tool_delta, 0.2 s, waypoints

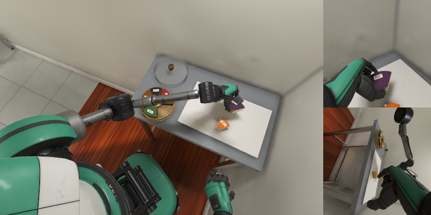R 182 696 -18, 60 70 39, -54 0 84, 51, tips 15 2 124, 15 92 125, 6 43 74, -10 40 66, -21 39 59. L 268 706 301, 39 88 -26, -56 0 -83, 34, tips 15 -12 124, 15 -79 125, 6 -44 64, -9 -41 57, -21 -41 52. Base. Camera 819, -6 92 38, 100 6 0

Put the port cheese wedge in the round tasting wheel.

R500501500501499500501t500500500i500500500m500500499r500500499l500500500 L459529479482501533485t501485498i502515498m500499498r500500500l500500500 B500500500
